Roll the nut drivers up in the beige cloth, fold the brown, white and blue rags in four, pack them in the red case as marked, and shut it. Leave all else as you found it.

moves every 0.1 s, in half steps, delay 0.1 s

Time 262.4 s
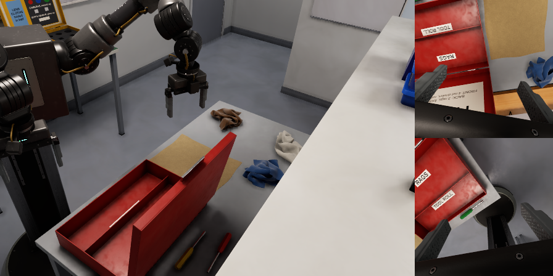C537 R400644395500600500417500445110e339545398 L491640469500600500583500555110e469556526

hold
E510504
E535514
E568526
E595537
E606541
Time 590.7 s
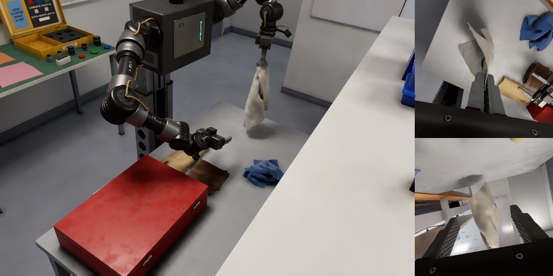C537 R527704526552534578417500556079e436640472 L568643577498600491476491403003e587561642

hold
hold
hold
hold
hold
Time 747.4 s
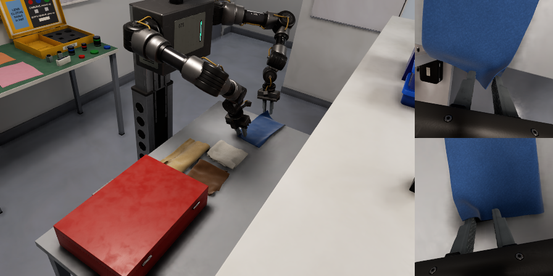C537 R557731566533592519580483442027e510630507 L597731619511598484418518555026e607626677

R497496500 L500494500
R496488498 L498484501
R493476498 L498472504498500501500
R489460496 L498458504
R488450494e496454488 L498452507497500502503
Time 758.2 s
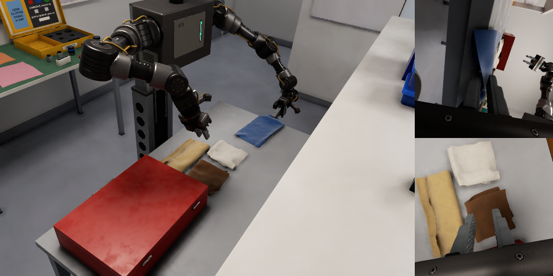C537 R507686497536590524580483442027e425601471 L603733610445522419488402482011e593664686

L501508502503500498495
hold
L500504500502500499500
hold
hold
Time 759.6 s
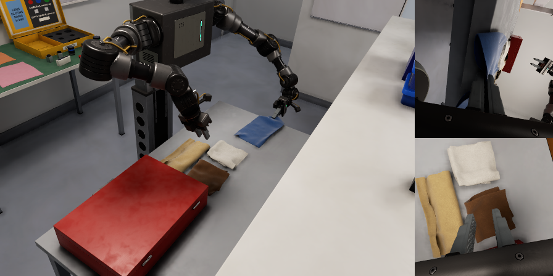C537 R507686497536590524580483442027e425601471 L603733609447531421483405474002e594661688

L491468492516502488500
L490466490516502488500
L490466487516502488500
L490466487517502490500
L489468486519502488500
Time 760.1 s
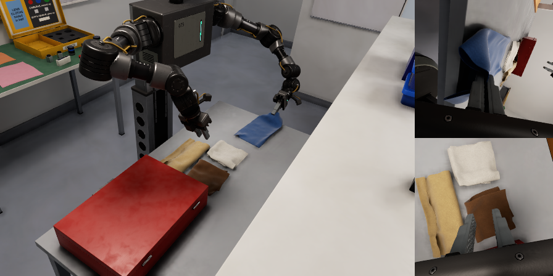C537 R507686497536590524580483442027e425601471 L601726607449545427474411463002e597651695

L487468482522502486500
L483468480524502482500
L483468480524502482500
L482468479524504482500
L482468476525504484500
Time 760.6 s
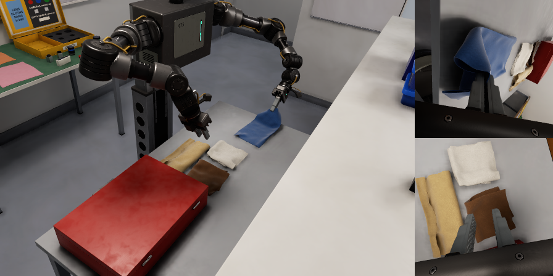C537 R507686497536590524580483442027e425601471 L597718603456565438462424447002e600641695

L481472474525504484500
L481478474522502483500
L480482477522502483500
L482484479522502483500
L483486478521502484500
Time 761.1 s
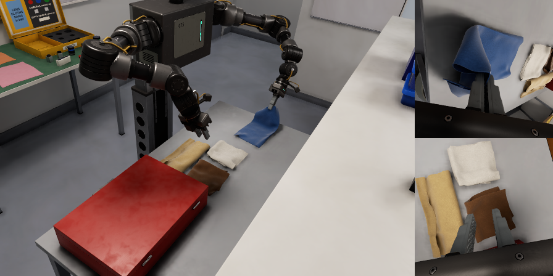C537 R507686497536590524580483442027e425601471 L593712597465582454451442435002e604634686

L483488478521502484500
L482490479521502484500
L482490479521502484500
L482490479521502484500
L482492479521502484500
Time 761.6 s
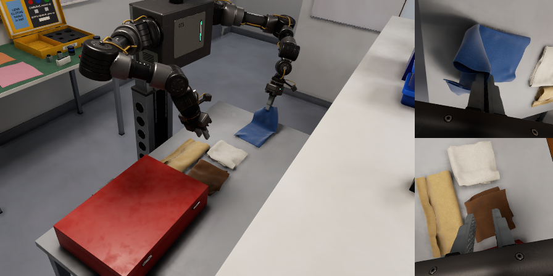C537 R507686497536590524580483442027e425601471 L588709591477593470443462427002e607629671

L482494476521502484500e498472414
L482498476521502484500e493472408
L478500474521500484500e488470407
L476504471518500484500e482466406
L474506469516500485500e477466402
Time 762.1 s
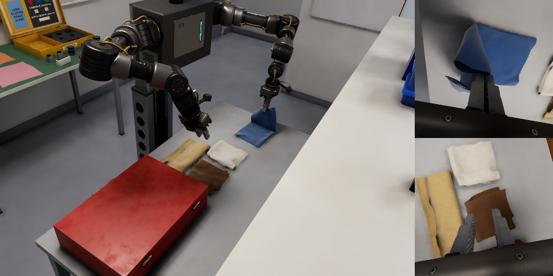C537 R507686497536590524580483442027e425601471 L583708584491599489439486422002e606623649

L473510468518500487500e469464398
L473512470518500487500e463466400
L477510472516500485500e456468405
L482510479516500485500e455470414
L488508484518500487500e455478424
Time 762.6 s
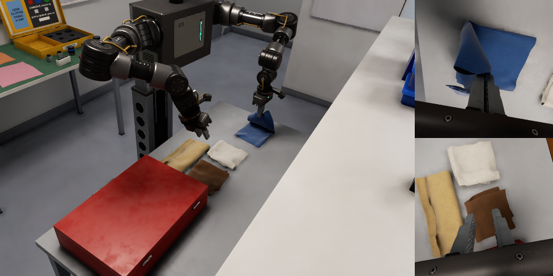C537 R507686497536590524580483442027e425601471 L576710577504600504438505422002e598614625

L494502492511500492500e470484453
Le484492479
hold
hold
L500500500
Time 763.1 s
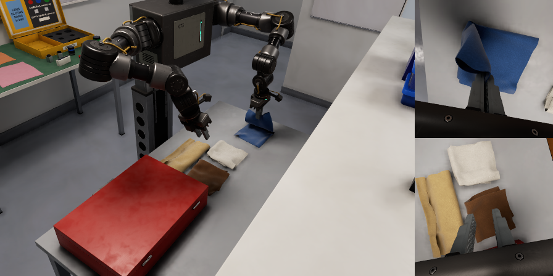C537 R507686497536590524580483442027e425602471 L575711575509599511439514422002e591610614

hold
hold
hold
hold
hold
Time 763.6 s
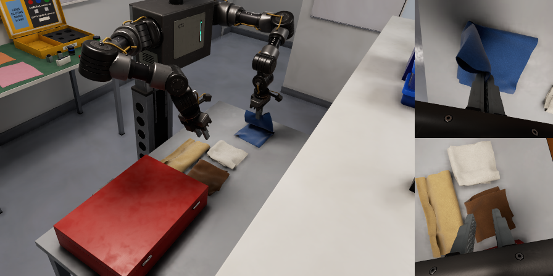C537 R507686497536590524580483442027e425602471 L575711575508599510439513422002e591611614

hold
hold
hold
hold
L496506495503500498500
L492514489505502496500
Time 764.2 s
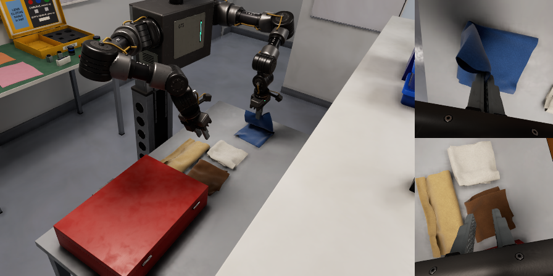C537 R507686497536590524580483442027e425602471 L575711575508599510439513422002e591611614

L484520482506502495500
L482524479506500495500
L480526477505500494500
L483528478505500494500
L483526478506500495500
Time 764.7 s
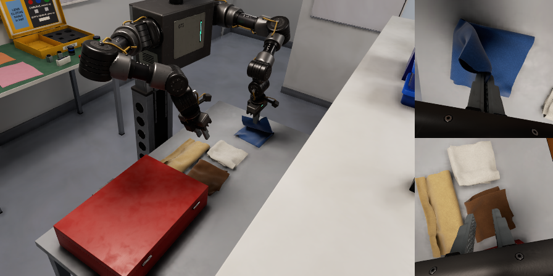C537 R507686497536590524580483442027e425602471 L572716571512598515439519423002e585615606

L484526479506500495500
L485524484506502495500
L486522485504502495500
L488522487504500495500
L490522487505500496500
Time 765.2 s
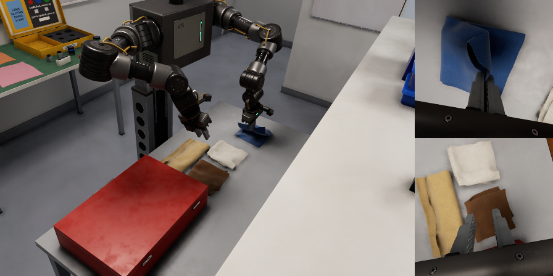C537 R507686497536590524580483442027e425602471 L568722566516597520439525425002e576621597

L492520489505500496500
L493518490505500496500
L492518493
L496518495
L496516498
